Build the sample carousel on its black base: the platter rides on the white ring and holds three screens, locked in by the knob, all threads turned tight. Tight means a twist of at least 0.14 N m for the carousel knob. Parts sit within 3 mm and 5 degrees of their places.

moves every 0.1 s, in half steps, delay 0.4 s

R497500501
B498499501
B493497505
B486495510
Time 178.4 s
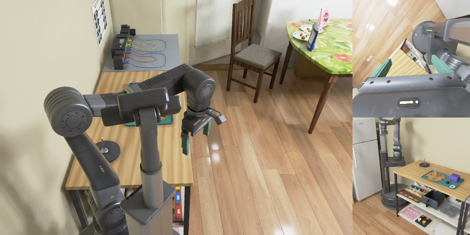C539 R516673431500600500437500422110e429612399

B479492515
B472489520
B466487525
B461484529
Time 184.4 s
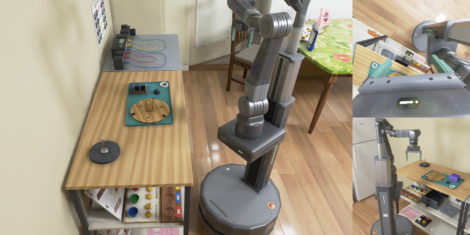C539 R588673636500600500562500421110e601612544

B493483510
B495489507
hold
hold
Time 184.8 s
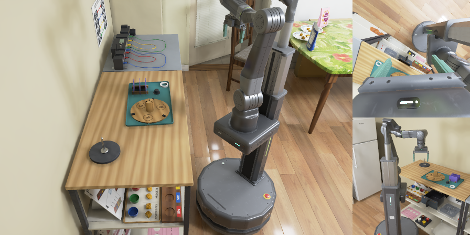C539 R581673648500600500566500425110e598612556

hold
hold
hold
R499498497
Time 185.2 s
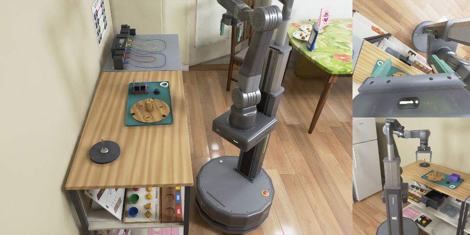C539 R579673650500600500567500426110e597612559

R499488497e500488500
R499472497e500472500
R499458497e500460500
R499448497e500458500
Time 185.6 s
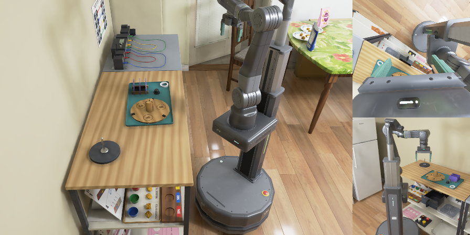C539 R579673650500600500567500425110e597612559

R499450497e500458500
R499456497e500458500
R499458497e500458500
R501458498e500458500
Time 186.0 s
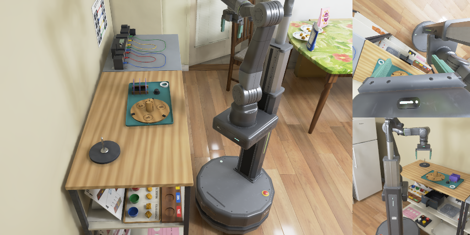C539 R579663650500600500567500425110e597605559

R501462498e500458500
R499470497e500458500
R499484497e500474500
hold
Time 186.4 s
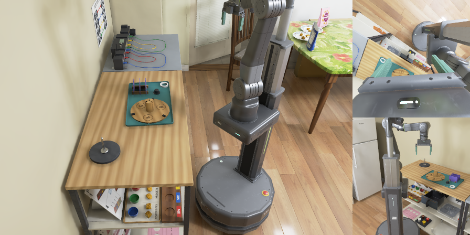C539 R579655650500600500567500425110e597596559

hold
hold
hold
B501500497
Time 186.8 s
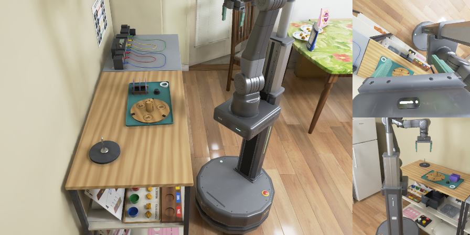C539 R579651650500600500567500425110e597590559

B503501487
B505502471
B508502455
B511503443
B512503436
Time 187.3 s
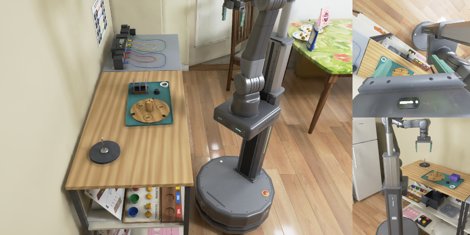C539 R580651650500600500566500425110e597590559

B512503434
R498500499 B512503438
B510503446
B508502459
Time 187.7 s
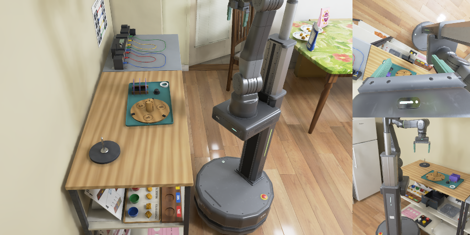C539 R588651650500600500555500416110e591590557

B505501474
hold
hold
hold
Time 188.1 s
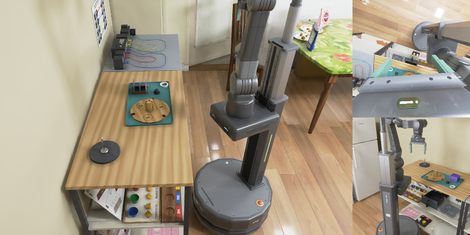C539 R598651647500600500539500408110e585590556

hold
hold
R488508500501504498500
R474522505501510498500
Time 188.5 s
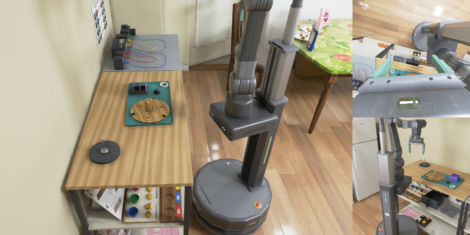C539 R599651647500600500536500407110e584590556

R454540510500518496500
R439556516501526494466
R428566519502530492500
R423570519502532492500
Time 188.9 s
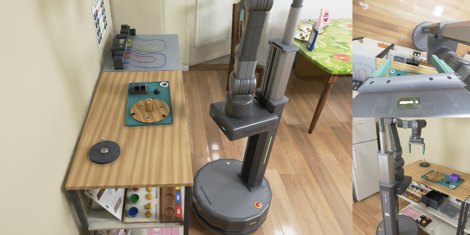C539 R598653647501600500534500406110e585590556

R423572519501534491500
R424572517500534493500
R424572517500532493500
R424570517500532493500
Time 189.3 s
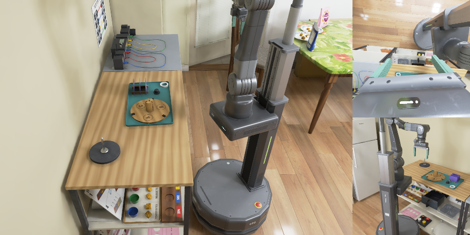C539 R582667652507600501512500401110e585590562

R423570519500532493500
R426572518499532495500
R424572517499532495500
R424570517499534495500
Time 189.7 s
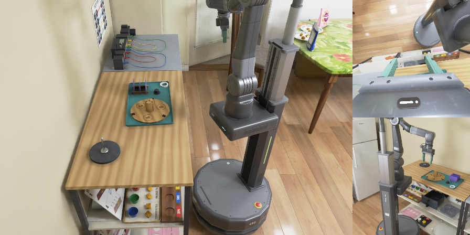C539 R567681656513599498490499401076e580590575

R424570517497534493500
R425572515497532493500
R425572515497532493500
R425570515497532493500
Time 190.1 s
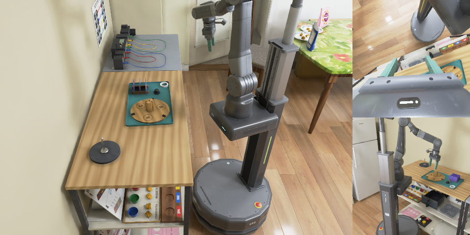C539 R551697660517598493466500406076e567594592

R424570517496532495500
R424570517496532495500
R422570516496532495500
R422570516495532497500
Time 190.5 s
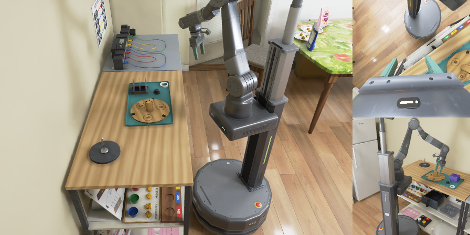C539 R534713664520597486443500418076e552603607

R422570516495532497500
R422570516493532496500
R422568516493532496500
R421568518494534499500
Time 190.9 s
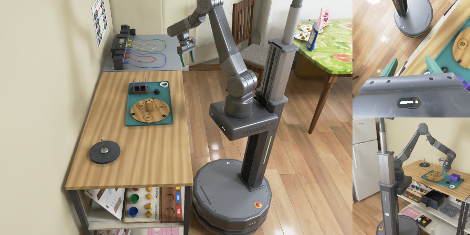C539 R517729669520595478425500434076e537616620

R421570518494534499500
R424570517494532499500
R430566516494528499500
R439558512496524500500
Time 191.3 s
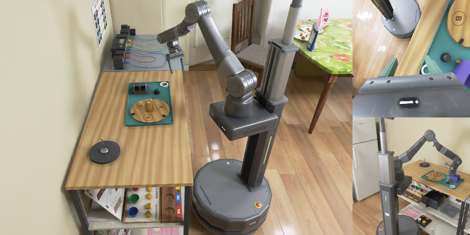C539 R497747673516593467410500457076e525634630

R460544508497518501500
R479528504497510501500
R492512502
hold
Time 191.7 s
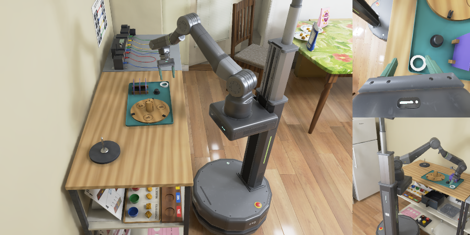C539 R483760676511591460403501476076e516653637

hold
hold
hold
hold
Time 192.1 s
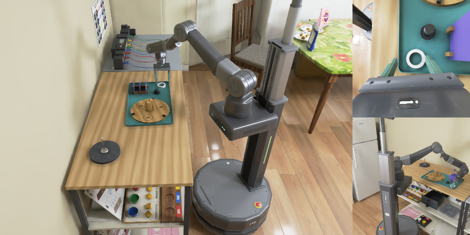C539 R478765678508590458402501482076e514658638

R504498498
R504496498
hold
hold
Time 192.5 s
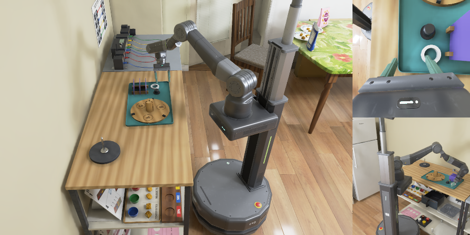C539 R478765677508590458402500482076e514657638

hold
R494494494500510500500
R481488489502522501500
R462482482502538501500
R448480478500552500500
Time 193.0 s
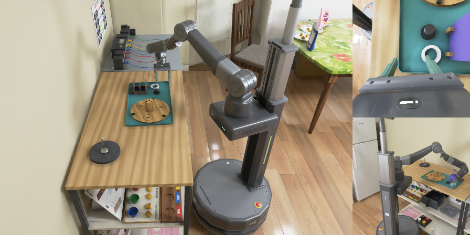C539 R479765677508590458402500482076e514657638

R448488478499554502500
R457498483499546502500
R473508491500530500500
R488514493500516500500
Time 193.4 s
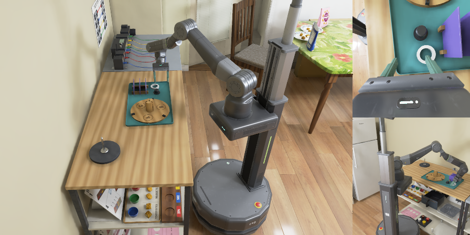C539 R472763675499591458400500504076e514653636

R496510495
hold
hold
hold
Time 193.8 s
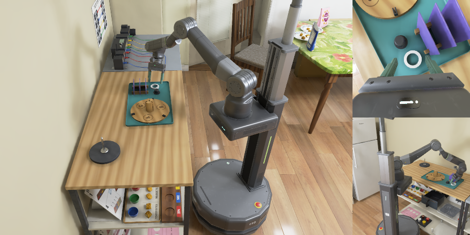C539 R464763672486591460405500533076e514652634

R503506499
R502514501
R500520500
R501522498
R502518497
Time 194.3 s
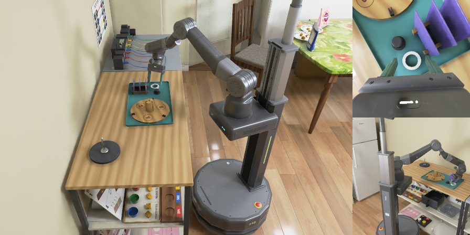C539 R464764671485591460406500534076e514653635

R503510499
hold
hold
R501498498
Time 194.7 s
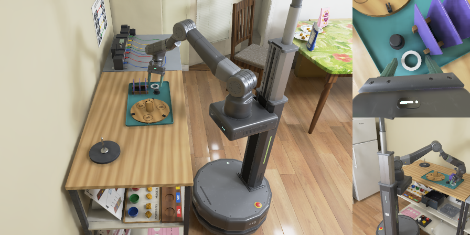C539 R464769672486591460406500534076e513656636

hold
R501498498500500500469
hold
hold
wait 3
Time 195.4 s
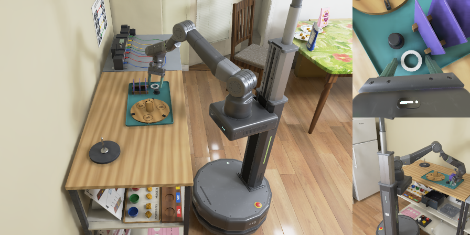C539 R464770672486591460406500534066e512656636

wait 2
R501482498
R501464498
R500436496
R498418487
R491418469
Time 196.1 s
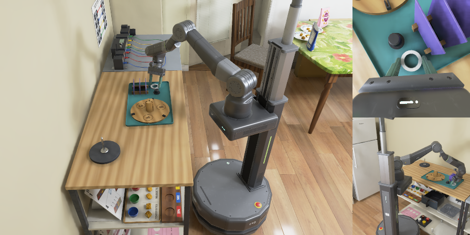C539 R464770672486591460406500534057e513655635

R482432449
R474450428
R466464409
R465472399
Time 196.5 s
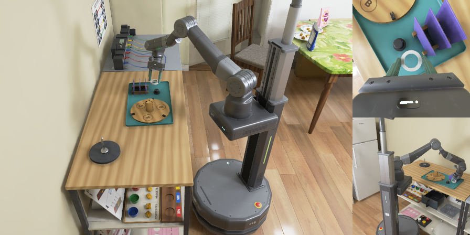C539 R463753669485591460406500534057e515645630

R464478398
R464482398500500500500
R464484398
R464484398
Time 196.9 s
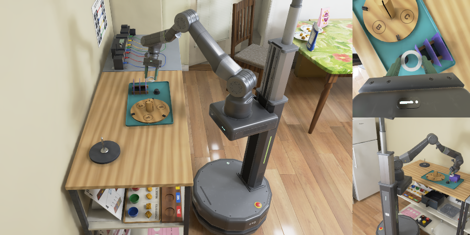C539 R456746653486591460406500534057e514634618

R465486397
R463486395
R462486397
R464486398
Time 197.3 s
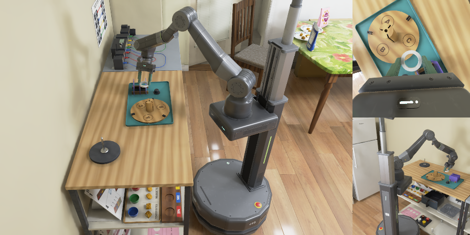C539 R448742631486591461406500534057e511628605

R465488399
R464488398
R464488398
R465488397
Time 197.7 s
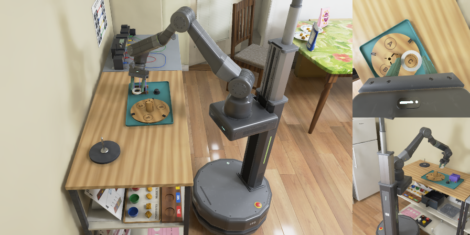C539 R439739608486591461406500534057e508625592

R465490397
R464490398
R464490398
R464490398
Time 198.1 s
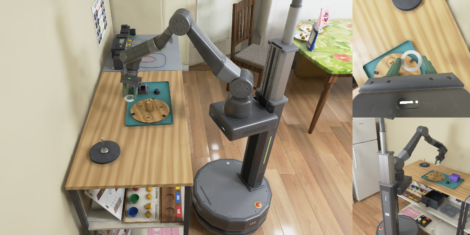C539 R431737586486591461406500534057e506624580

R465490397
R464490398
R464490398
R464492398
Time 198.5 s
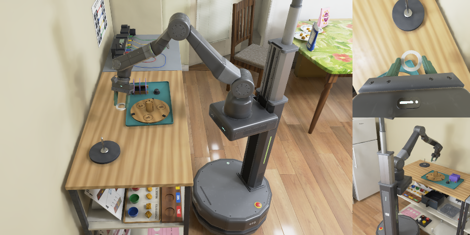C539 R421735561486591461406500534057e503626568

R464494398
R464496401
R469502409
R478518433
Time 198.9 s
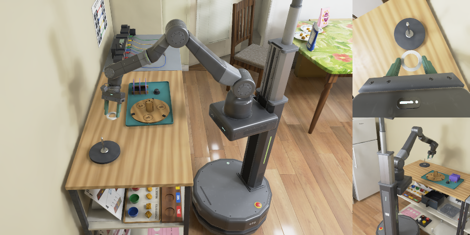C539 R414734541486591461406500534057e500630556

R487538457
R492568479
R498590492500500500500
R501596498
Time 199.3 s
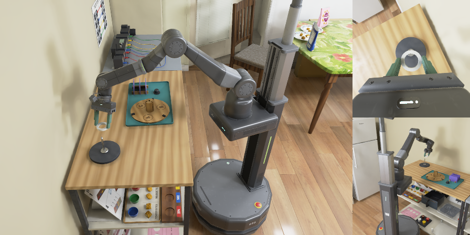C539 R406734520486591461406500534057e496638546

R503586499
R503562499
R502536501
R502514501
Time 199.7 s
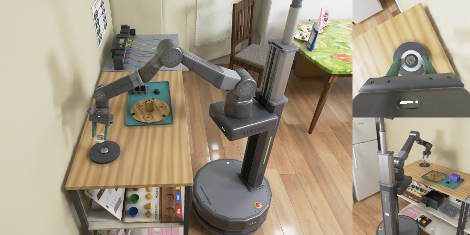C539 R404751516486591461406500534057e491648543

hold
hold
R511500502
R517500503
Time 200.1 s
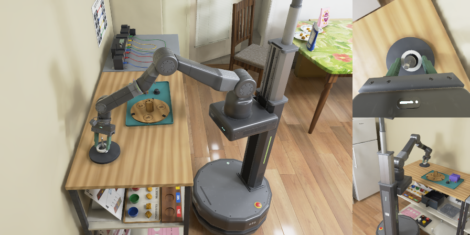C539 R404763516486591461406500534057e488654543

R512500500
R504504500
R503510499
R502512501
